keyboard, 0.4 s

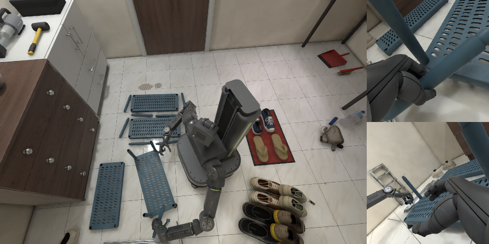R -184 1365 469, 44 14 -89, -88 -10 -46, 56, tips 12 5 105, 20 73 105, 5 73 106, -9 34 56, -18 33 50. L -226 1479 -27, 15 97 21, 95 -8 -31, 2, tips 11 -29 103, 19 -45 105, 4 -42 104, -8 -37 47, -18 -35 42. Base. Camera 1559, -3 87 49, 100 3 0

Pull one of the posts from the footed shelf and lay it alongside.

R> a54 f13 w73 k2 e9 l5 L> d22 f6 w3 k5 e15 j2 x2
